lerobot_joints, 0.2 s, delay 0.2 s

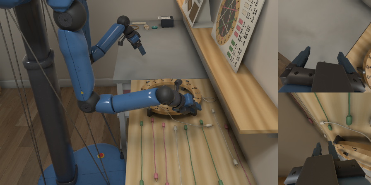R joints 11 -2 106 32 -61 88, 574 -207 857, 72 33 -61, -69 37 -62, 26. L joints 34 -10 134 4 -97 -11, 388 403 904, 42 20 -89, 37 -93 -3, 94. Torso joints 651. Base. Camera 215 -1175 1578, 9 84 -53, 99 -12 -2
{"right_j1.pos": 11.3, "right_j2.pos": -2.5, "right_j3.pos": 106.4, "right_j4.pos": 32.2, "right_j5.pos": -61.3, "right_j6.pos": 88.2, "right_grip.pos": 27, "left_j1.pos": 34.0, "left_j2.pos": -9.7, "left_j3.pos": 134.3, "left_j4.pos": 4.2, "left_j5.pos": -97.1, "left_j6.pos": -11.3, "left_grip.pos": 100, "t1.pos": 651.4, "forward.pos": 0.0, "left.pos": 0.0, "turn_left.pos": 0.0}

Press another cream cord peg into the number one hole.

{"right_j1.pos": 11.1, "right_j2.pos": 2.1, "right_j3.pos": 98.7, "right_j4.pos": 30.7, "right_j5.pos": -55.3, "right_j6.pos": 118.9, "right_grip.pos": 27, "left_j1.pos": 34.0, "left_j2.pos": -9.7, "left_j3.pos": 134.3, "left_j4.pos": 4.2, "left_j5.pos": -97.2, "left_j6.pos": -11.3, "left_grip.pos": 100, "t1.pos": 651.4, "forward.pos": -0.1, "left.pos": 0.0, "turn_left.pos": 0.0}
